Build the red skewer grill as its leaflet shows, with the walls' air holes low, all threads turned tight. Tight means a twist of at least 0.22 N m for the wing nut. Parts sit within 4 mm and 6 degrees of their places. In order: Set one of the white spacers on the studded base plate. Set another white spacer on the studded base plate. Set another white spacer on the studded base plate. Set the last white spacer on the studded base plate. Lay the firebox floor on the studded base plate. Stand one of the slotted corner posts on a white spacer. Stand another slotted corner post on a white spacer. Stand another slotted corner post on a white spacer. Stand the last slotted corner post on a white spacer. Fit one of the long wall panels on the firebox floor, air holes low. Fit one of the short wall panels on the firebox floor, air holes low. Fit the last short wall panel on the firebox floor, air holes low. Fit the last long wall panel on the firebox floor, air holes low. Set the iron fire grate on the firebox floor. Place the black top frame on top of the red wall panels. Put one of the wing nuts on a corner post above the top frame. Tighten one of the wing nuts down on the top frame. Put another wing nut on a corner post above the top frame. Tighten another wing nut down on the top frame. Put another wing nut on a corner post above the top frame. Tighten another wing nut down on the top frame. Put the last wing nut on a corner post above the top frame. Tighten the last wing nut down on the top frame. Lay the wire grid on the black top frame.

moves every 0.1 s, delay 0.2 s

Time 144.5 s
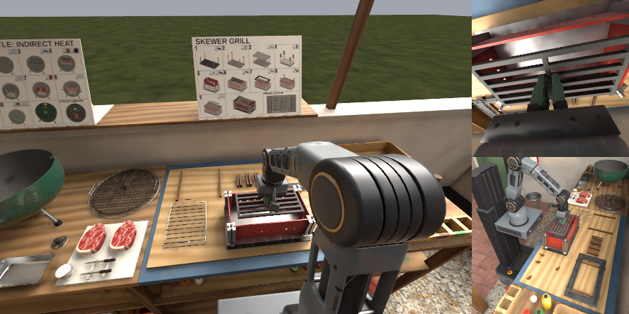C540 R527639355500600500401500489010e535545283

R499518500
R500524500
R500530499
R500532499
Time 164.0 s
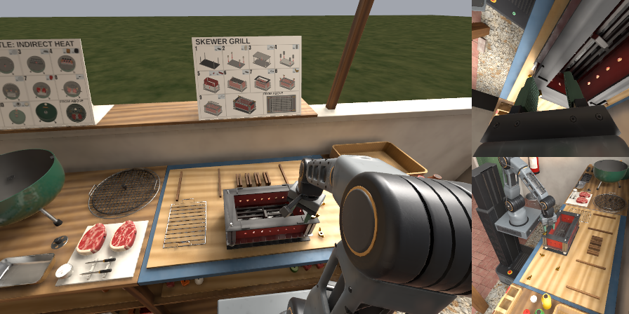C540 R553640345500600500424500565046e540543277

R529501505
R519500488
R509500477
R493500468500500500500
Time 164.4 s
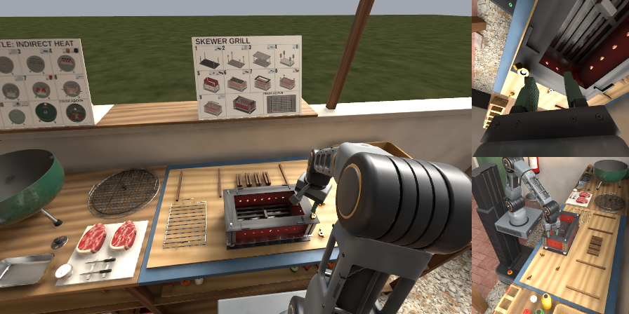C540 R564640352500600500424500565045e543545282

R478500467
R470500477
R472500494
R480501512
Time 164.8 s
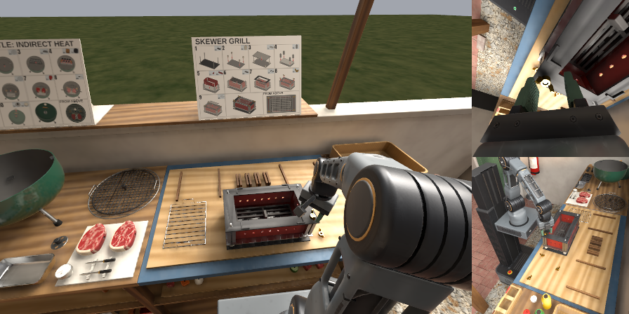C540 R559640339500600501424499565046e540542271

R491500524
R508500531
R522500532
R529501522
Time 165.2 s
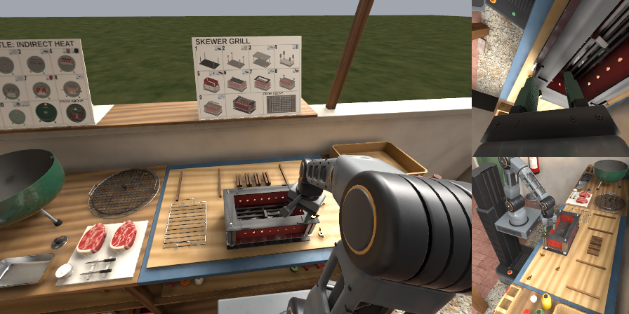C540 R553640345500600500424500565046e540543277

R528501506
R520500488
R509500476
R493500468
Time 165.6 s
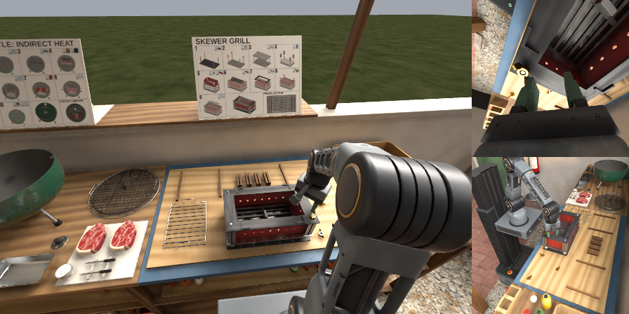C540 R564640352499600500424499565045e543545282

R478500467
R470500477
R472500494
R480501511
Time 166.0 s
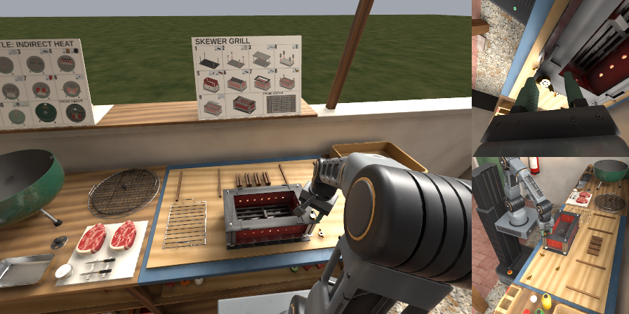C540 R559640340500600501424499565046e540542271

R491501523
R508500532
R522500532
R530500521
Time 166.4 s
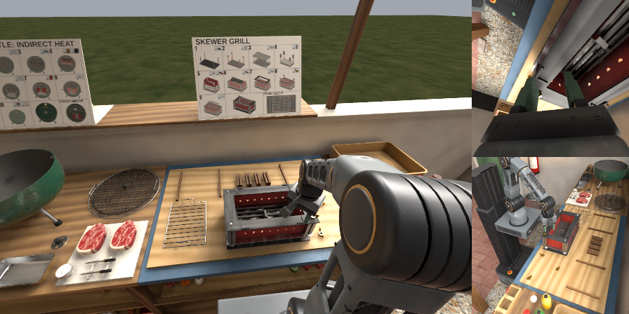C540 R553640345500600500424500565046e540543278

R529501505
R520500489
R509500477
R492500468
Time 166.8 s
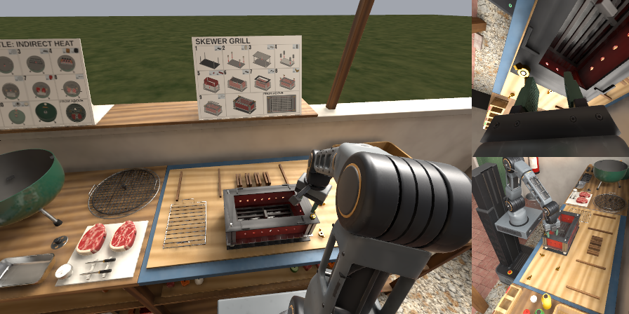C540 R564640351499600500424499565045e544545282

R478500466
R470500477
R472500495
R480500512
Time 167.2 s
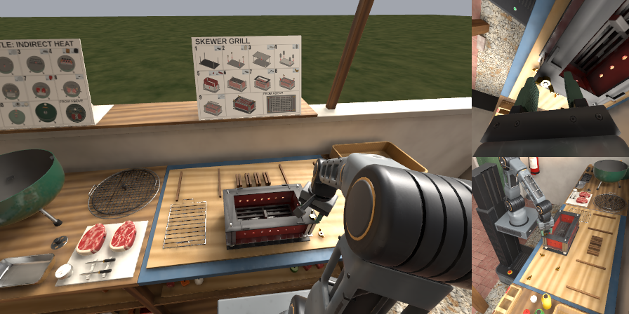C539 R558640339500600501424499565046e540542271

R491500523
R508500532
R522500533
R529500522
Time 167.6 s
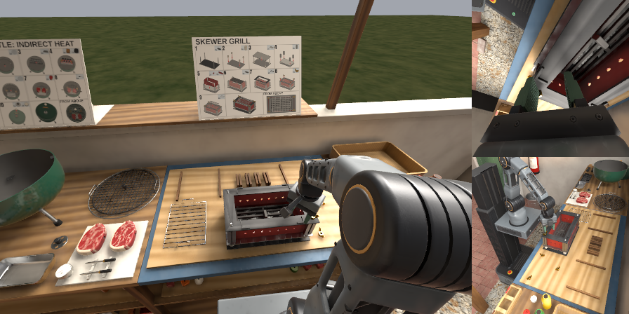C540 R553640345500600500424500565046e540543278

R530500506500502500500
R531499494501512500500
R530500488501520500500
R519500490500515499500
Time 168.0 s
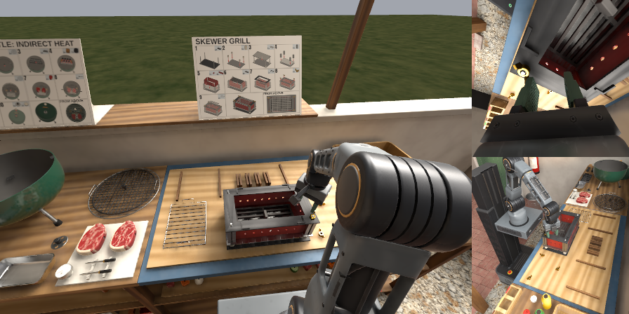C540 R565640352499600500426499567045e544545283

R506500496500506499500
hold
hold
R493500493500522500500
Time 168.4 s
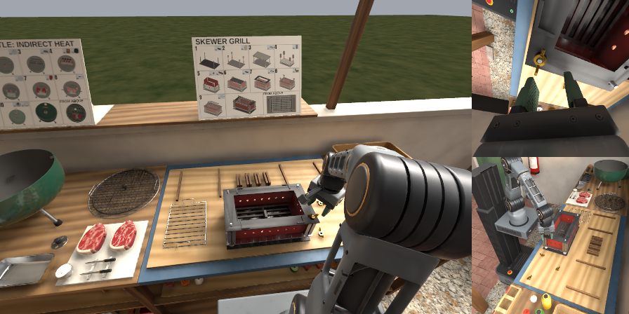C540 R571640349500600501439499580045e545545282

R486500485500542500478
R482499481500540500500
R484500482500528500460
R490501490500515500460
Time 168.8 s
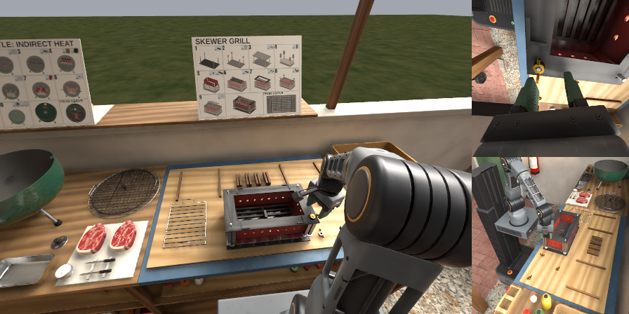C540 R568640345500600501473499596045e543543277

R497500496499505501465
R500500500
hold
hold
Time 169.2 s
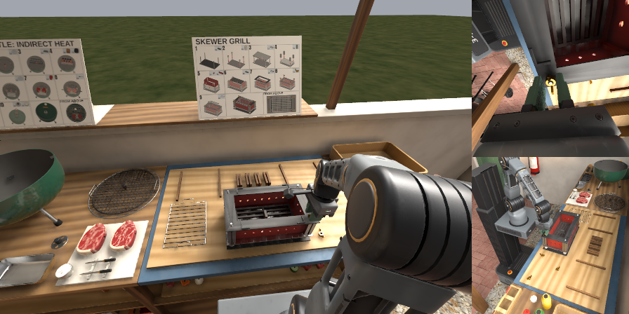C540 R564640341500600501492499600013e541543274

R500500500500502500500
R500500500500516500500
R500500500500532500500
R500500500500543500500
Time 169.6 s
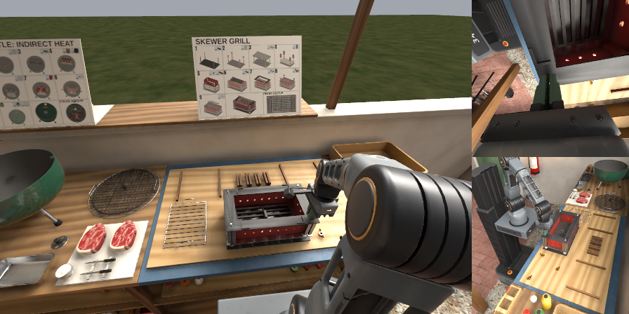C540 R564641341499600500495500600003e541543274

R500500500500549500500
R500500500500552500500
R500500500500551499500
R500499500500546499500
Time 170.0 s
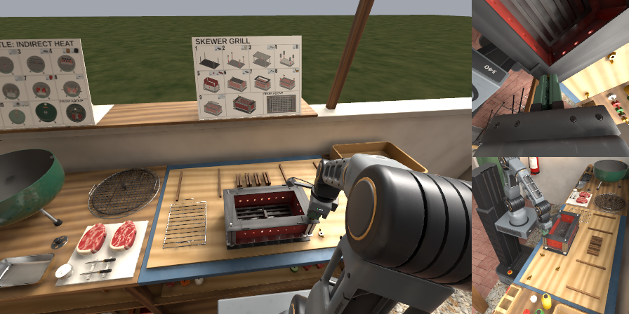C540 R564641341499600501557500582003e541543274

R500499500500538500500
R500499500500523500500
hold
R500499499500503500500
